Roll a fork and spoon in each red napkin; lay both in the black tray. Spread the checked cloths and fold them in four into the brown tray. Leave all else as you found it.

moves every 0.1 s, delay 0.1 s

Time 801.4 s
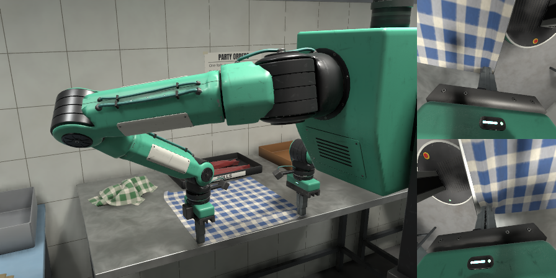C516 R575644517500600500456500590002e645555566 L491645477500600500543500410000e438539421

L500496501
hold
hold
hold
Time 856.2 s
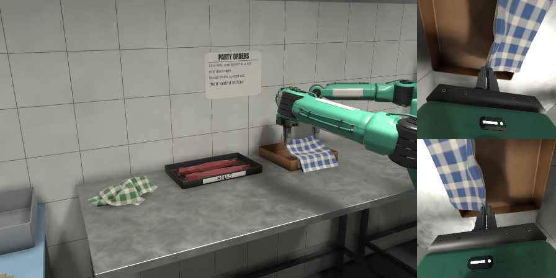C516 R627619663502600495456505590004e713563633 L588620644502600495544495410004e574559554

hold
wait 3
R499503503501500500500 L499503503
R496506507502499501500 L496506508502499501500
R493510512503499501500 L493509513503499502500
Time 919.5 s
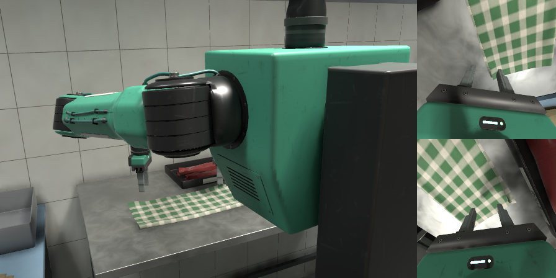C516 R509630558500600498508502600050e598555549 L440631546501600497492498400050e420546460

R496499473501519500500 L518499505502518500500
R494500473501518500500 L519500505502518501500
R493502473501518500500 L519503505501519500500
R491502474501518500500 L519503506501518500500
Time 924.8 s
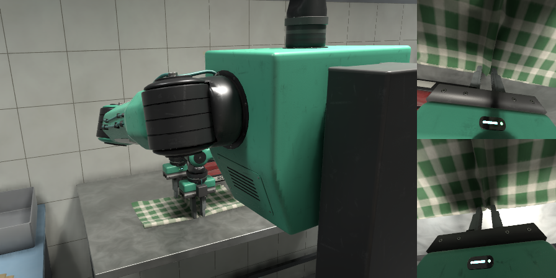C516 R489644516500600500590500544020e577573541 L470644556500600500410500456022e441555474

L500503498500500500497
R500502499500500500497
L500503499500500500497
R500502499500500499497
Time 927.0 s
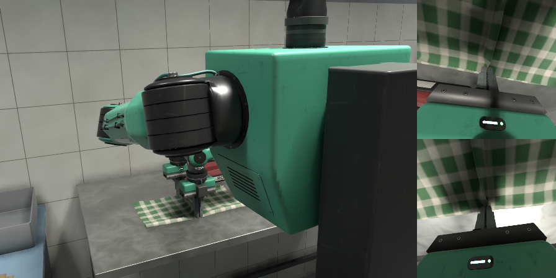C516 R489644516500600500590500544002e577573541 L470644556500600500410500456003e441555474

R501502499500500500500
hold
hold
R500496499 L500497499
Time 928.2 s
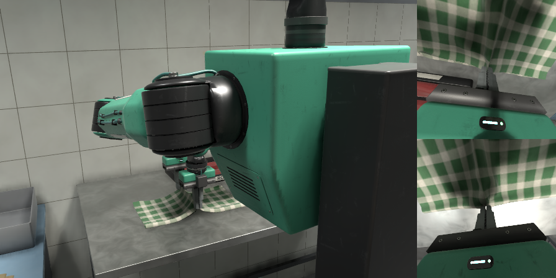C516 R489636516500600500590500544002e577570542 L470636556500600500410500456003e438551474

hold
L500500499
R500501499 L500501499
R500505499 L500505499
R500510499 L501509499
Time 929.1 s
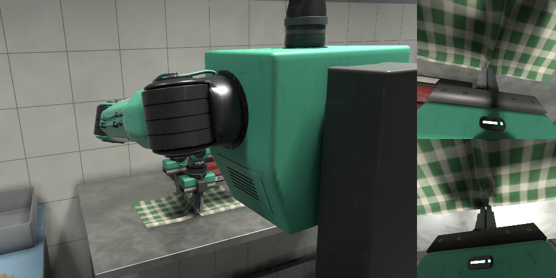C516 R489641516500600500590500544002e577572541 L470641556500600499410500456003e440553474

R500507499 L500505500
L500502499
hold
hold
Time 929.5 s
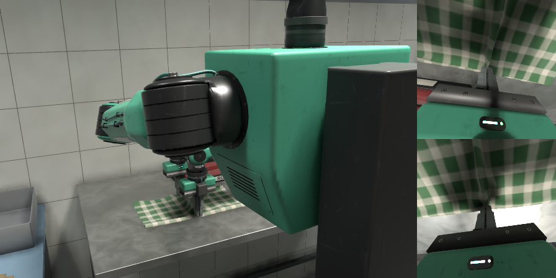C516 R489643516500600500590500544002e577573541 L470642556500600499410500456003e441554474

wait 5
L499499500501500500539
L499499501
L499499501
L499500501
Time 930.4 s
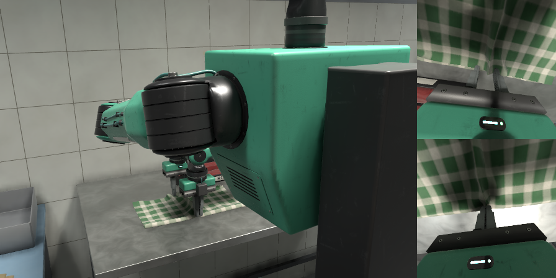C516 R489643516500600500590500544002e577573541 L470642556500600500410500456041e440554474

hold
hold
hold
R500501499 L499502498
R500502499 L498503498
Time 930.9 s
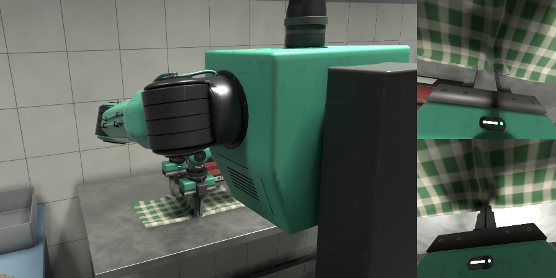C516 R489643516500600500590500544002e577573541 L469642556500600500410500456042e440554474

L498504498
L499505498
L499505498
L500505499
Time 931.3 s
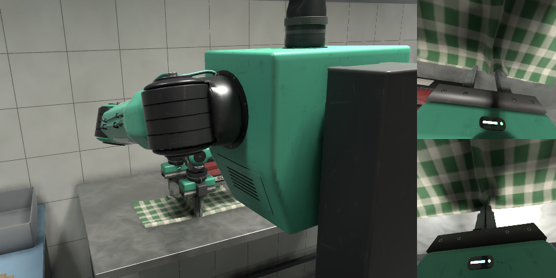C516 R489643516500600500590500544002e577573541 L468644556500600500410500456042e440554474

L500504499
hold
hold
R500501500
hold
R500501500
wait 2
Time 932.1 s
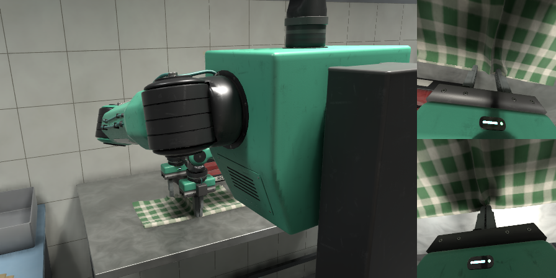C516 R489643516500600500590500544002e577573541 L468644556500600500410500456042e441555474

L500503499500500499497
hold
L501503499500500500497
hold
L501503499500500500497
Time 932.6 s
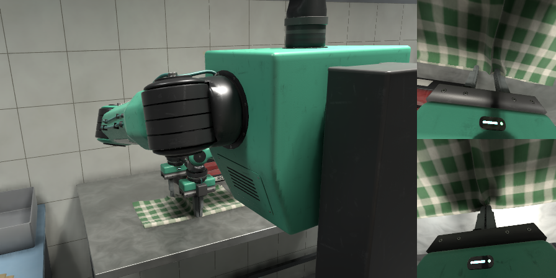C516 R489643516500600500590500544002e577573541 L468644556500600500410500456036e441555474

hold
L501503499500500500497
hold
L501503499500500499497
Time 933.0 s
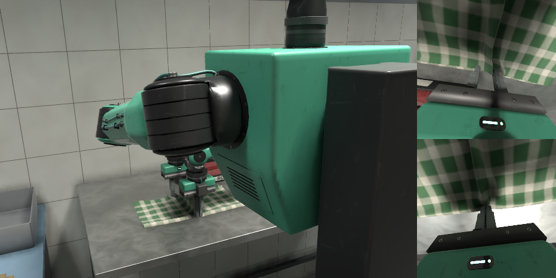C516 R489643516500600500590500544002e577573541 L468644556500600500410500456030e441555474

hold
L500503498500500500497
hold
L501503499500500500497
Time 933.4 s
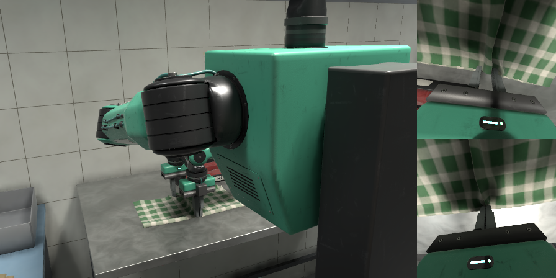C516 R489643516500600500590500544002e577573541 L468644556500600500410500456025e441555474

hold
L501503499500500500497
hold
L500503498500500500497
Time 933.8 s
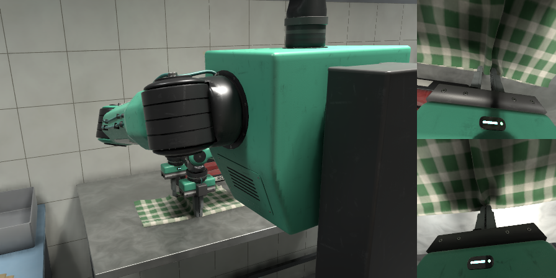C516 R489643516500600500590500544002e577573541 L468644556500600500410500456019e441555474

hold
L500503499501500500497
hold
L500503498500500500497
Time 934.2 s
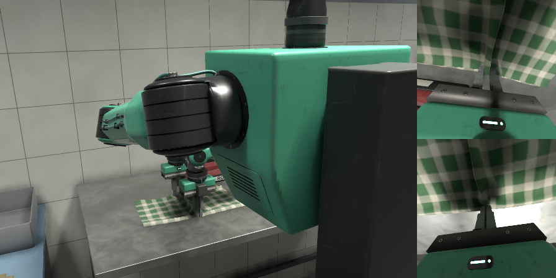C516 R489643516500600500590500544002e577573541 L468644556500600500410500456014e441555474

hold
hold
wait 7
L500504499500499500497
L500504499500499500497
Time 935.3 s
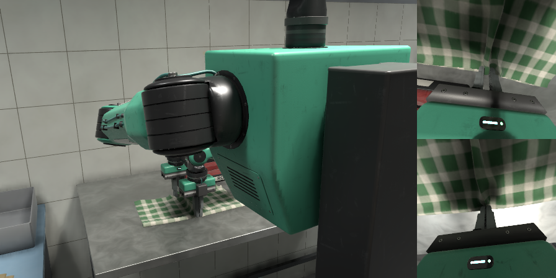C516 R489643516500600500590500544002e577573541 L468644556500600500410500457013e440555474

L500503498500500500497
L500504498500500500497
L500504499500500500497
hold
hold
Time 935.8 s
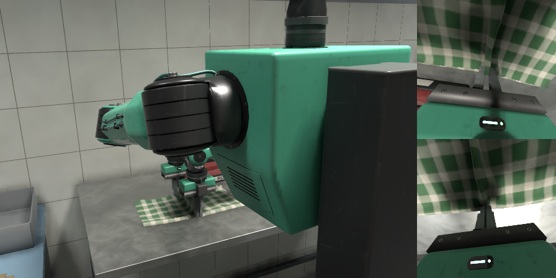C516 R489643516500600500590500544002e577573541 L468644556500600500410501456011e440555474

R500498500 L500501498
R500494500 L500497498
R500490499e498492503 L500493499
R500488499 L500488499500500500497
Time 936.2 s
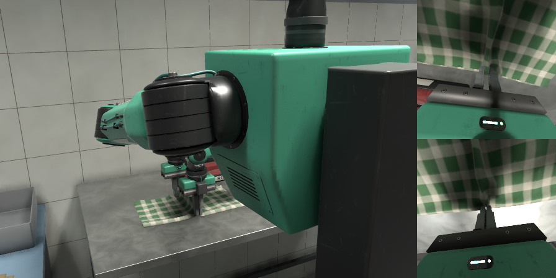C516 R489642516500600500590500544002e577573541 L468644556500600500410500456011e440555473

R500487499 L500486499
R501488499 L500487499
R501490499 L501489499
R500493500 L501493499
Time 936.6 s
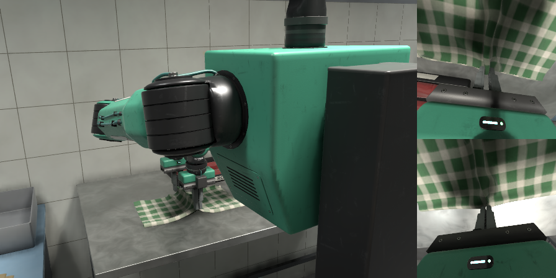C516 R489636516500600500590500544002e577570542 L468638556500600500410500456010e438552473

R500496500 L500496499
L500499499
hold
hold
R500511499 L500507499e504501503
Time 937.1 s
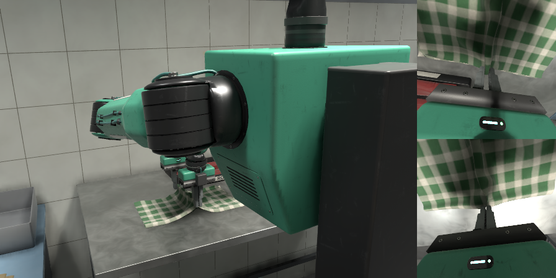C516 R489634516500600500590500544002e577569543 L468636556501600500410500456010e438551473

R500520499 L500512499
R501516499 L500509500
R501506499 L501504499
hold
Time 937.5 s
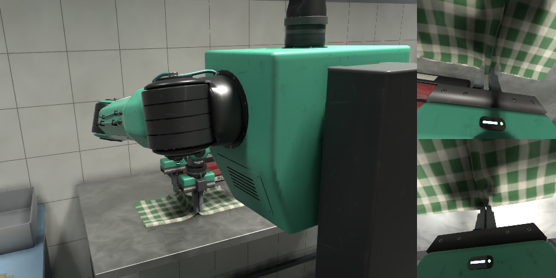C516 R489640516500600500590500544002e577571541 L468639556501600500410500456010e439552473

hold
L500500499
hold
R500500499500500500512 L500500499500500500509
hold
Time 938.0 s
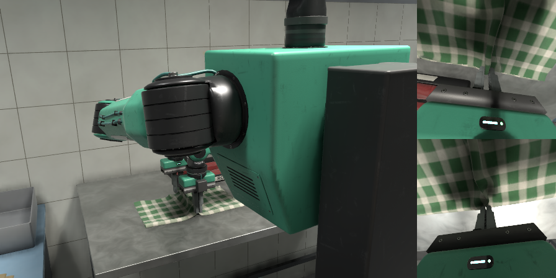C516 R489640516500600500590500544002e577571541 L468639556500600500410500456010e439552473

hold
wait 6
R501501498
hold
hold
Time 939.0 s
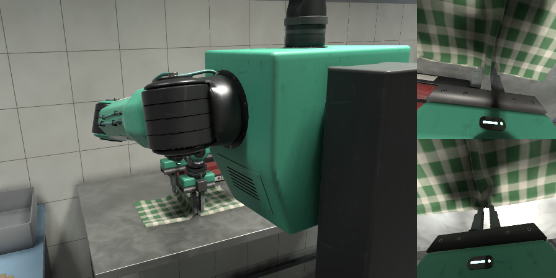C516 R489640516500600500590500544014e577571541 L468639556501600500410500456019e439552473

R500500500
R500499500 L501499499
R501493500 L500494499
R502486501 L499488498
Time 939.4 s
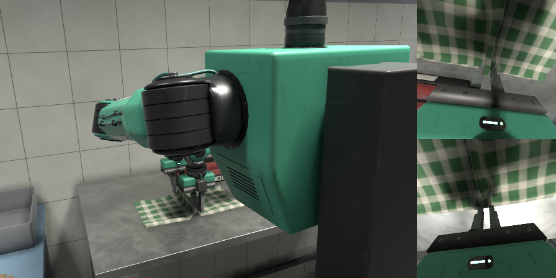C516 R489639516500600500590500544014e577571541 L468639556501600500410500456019e439552473

R504483506500497500500 L495485496500499500500
R507484513500494500500 L490485494500498500500
R509490522500491500500 L486490491500496500500
R510496528500489500500e513488507 L483497488500495500500
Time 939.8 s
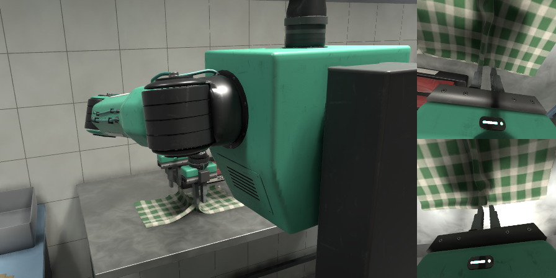C516 R491632520499600500587501549014e579568544 L465633554500600500411500454019e435548472

R511500532500488500500e514488507 L480500487500495500500
R512500533500487500500 L479500487500495500500
R512500533500487500500 L480500487500494500500e485495488
R512500532500487500500 L481500487500495500500
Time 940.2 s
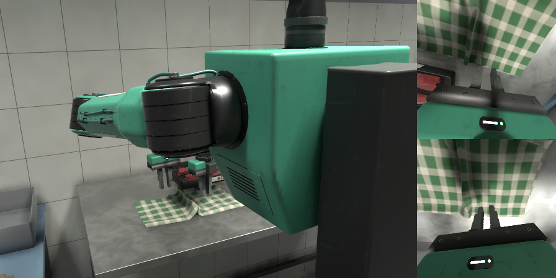C516 R496632535500600500576501565014e586563546 L456632549500600500415500447019e427547467

R512501532500487500500 L480500487500495500500
R511501532500487500500 L480501487500495500500
R511500532500487500500 L480501488500494500500
R511500532501487500500 L480501488500495500500
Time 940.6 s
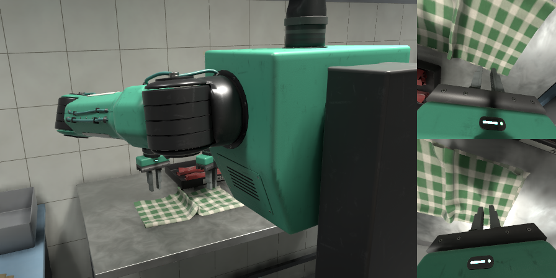C516 R501632549500600499562501578014e592560548 L448632544500600500419500441019e421546461

R509501525501489500500 L484500489500496500500
R507501518500493500500 L489500492500497500500
R504500509500496500500 L494500495
R502500502 Le500497501
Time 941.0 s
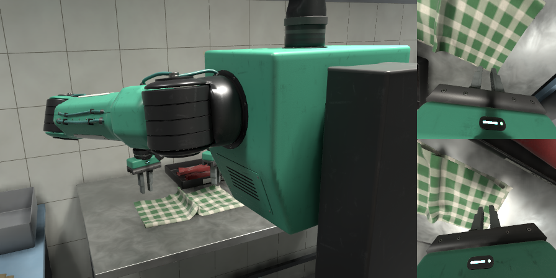C516 R505632559500600499551500586014e595559548 L441632541500600500423501436019e416546456

Re499497501
hold
hold
R500503499 L501503497
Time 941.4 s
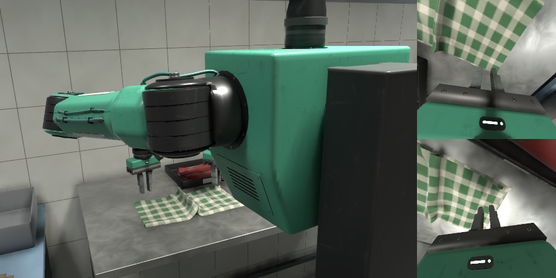C516 R505632559500600500550500587014e595558549 L441632540500600500423500436019e416544456

R500505500 L501505494
R500508500 L502508491
R500510500 L502510488
R501511500 L502511487
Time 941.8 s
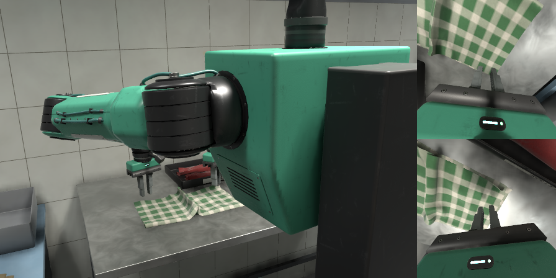C516 R505634559500600500550500587014e595559548 L441634538500600500423500436019e415545455

R501511500 L502510487
R501511500 L502510487
R500511500 L502511487
R500512500 L502512491
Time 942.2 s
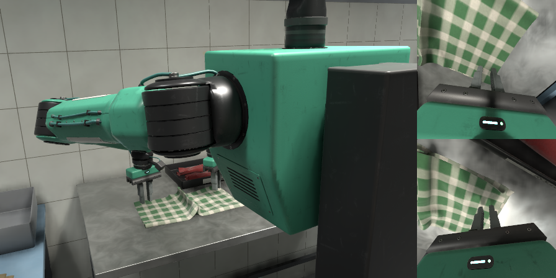C516 R505639560500600500550500587014e594561548 L442639532500600500423500436019e413547452

R500513499 L502513494
R501511499 L501511497
R501509499 L500508499
L501504500
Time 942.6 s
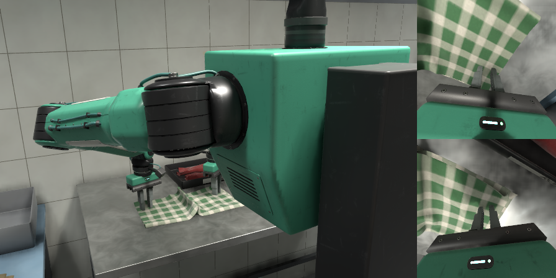C516 R505644560500600500550500587014e593564547 L442644531500600500423500436019e412550451

L501502499
R502502500 L499502499
R504502501 L497502498
R506502503 L494502496
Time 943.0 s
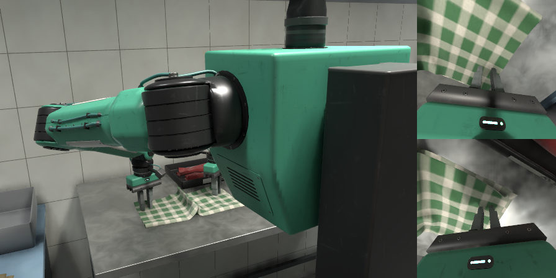C516 R506644560500600500550500587014e593564547 L442644530500600500423500436019e413550451

R508502503 L493502495e497497497
R509502503 L492502495
R510502504 L492502495
R508502503 L493502495
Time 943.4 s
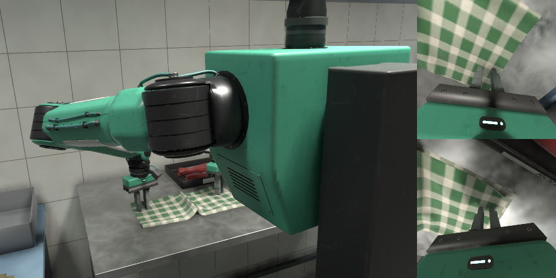C516 R508644561500600500550500587014e596564547 L440644529500600500423500436019e411549450

R506502502 L495502496
hold
hold
hold
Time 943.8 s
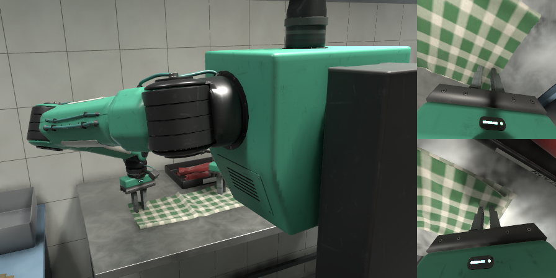C516 R510644563500600500550500587014e598564547 L437644528500600500423500436019e410549448

hold
R501495498e499493502 L501495500
R500488495500501500500 L502488502
R497482486500505500500 L507483507500501500500
R494482476500509500500 L514482512500503500500
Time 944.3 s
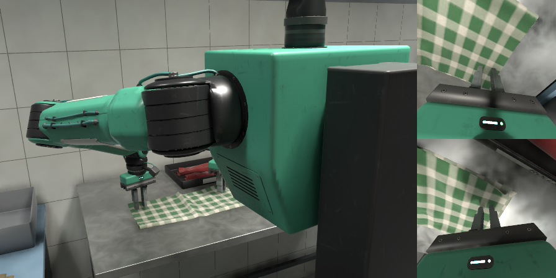C516 R510641561500600500551500586014e598561548 L438641529500600500423500436019e410548448

R491483470500510500500 L519484517500504500500
R489487467500511500500 L520487520500505500500
R488493466500512500500 L521493520500505500500
R486498465500512500500 L521499520500505500500e520500522
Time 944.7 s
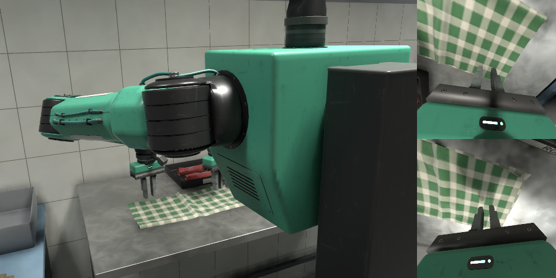C516 R506634548500600500564500576014e597561548 L446634537500600500419500442019e414546454

R484501464500512500500 L523503520500505500500
R484503465500513500500 L523504521501505500500
R484504465500513500500 L523505520500505500500
R483504464500512500500e478507495 L523504521500505500500
